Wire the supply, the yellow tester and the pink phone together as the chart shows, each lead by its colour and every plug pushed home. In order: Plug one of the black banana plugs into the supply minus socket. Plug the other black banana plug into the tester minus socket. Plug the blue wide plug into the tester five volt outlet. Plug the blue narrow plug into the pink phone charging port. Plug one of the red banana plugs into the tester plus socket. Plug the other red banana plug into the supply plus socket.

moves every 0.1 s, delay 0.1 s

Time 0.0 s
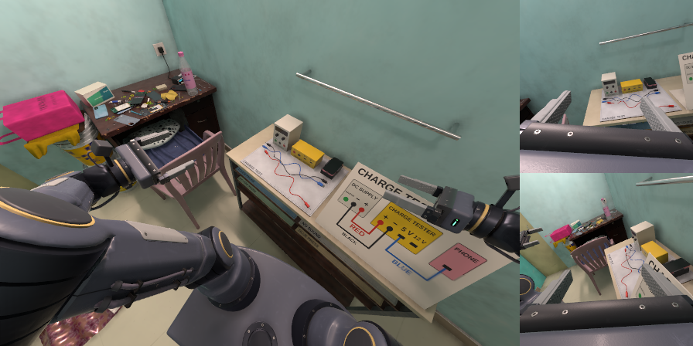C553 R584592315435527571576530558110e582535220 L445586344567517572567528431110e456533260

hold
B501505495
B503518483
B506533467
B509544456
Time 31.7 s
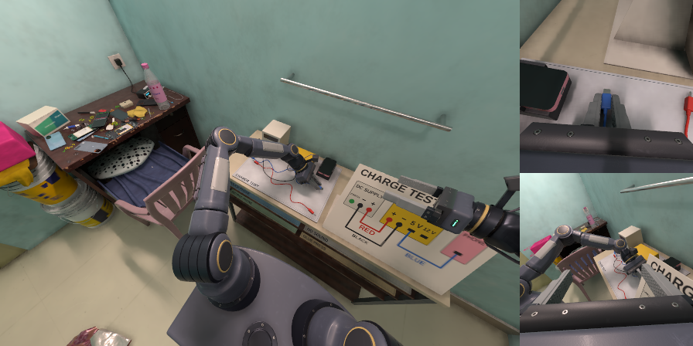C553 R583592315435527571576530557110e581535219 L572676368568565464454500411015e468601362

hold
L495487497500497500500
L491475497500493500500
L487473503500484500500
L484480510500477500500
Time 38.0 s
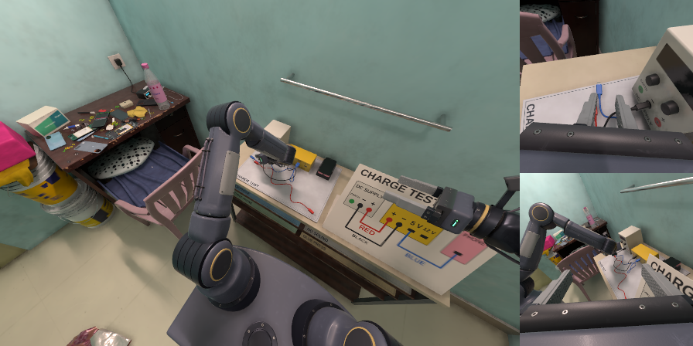C553 R583592315435527571576530557110e581535219 L499664412454563562580500560028e480569349

L483512510499494500500
L478519514499492499500
L480520513499492499500
L485518509
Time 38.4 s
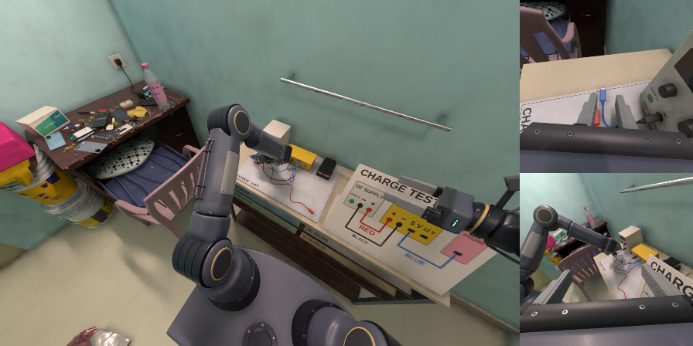C553 R583592315435527571576530557110e581535219 L494669415449564558575500566028e480574352

L494514503500498500500
L499507500
hold
hold
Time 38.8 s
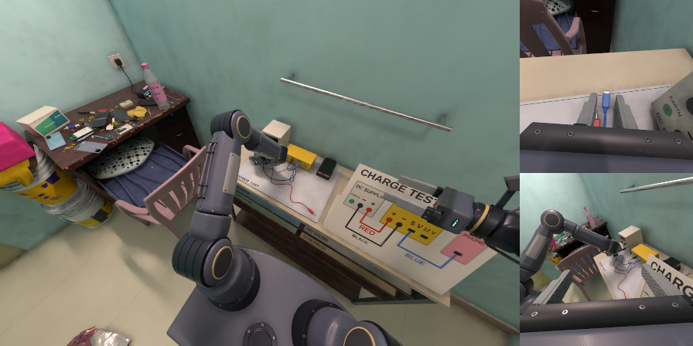C553 R583592315435527571576530557110e581535219 L490675418447564555572501569028e480579354

L500500499500500500472
hold
hold
hold
hold
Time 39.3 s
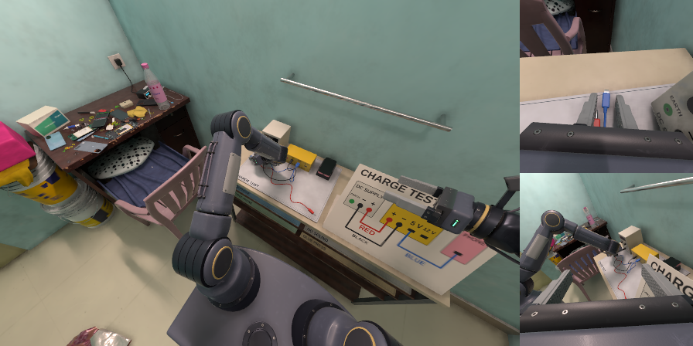C553 R583592315435527571576530557110e581535219 L490676418447564555572501569027e480579354

hold
L499499499
hold
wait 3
L501486494500504500500
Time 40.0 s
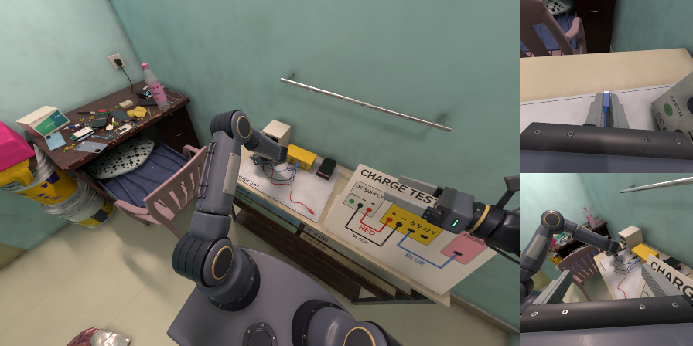C553 R583592315435527571576530557110e581535219 L490675418447564555572501569011e480579354

L506474488500508500500
L523473481500514500500
L541480475500520500500
L552485471500523500500
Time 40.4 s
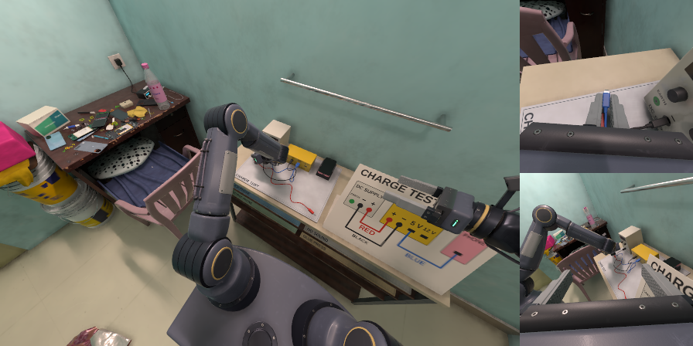C553 R583592315435527571576530558110e581535219 L494668413454564561580501560011e478571350

L555487470500524500500
L555489470500524500500
L556491470500524499500
L556493470500524499500
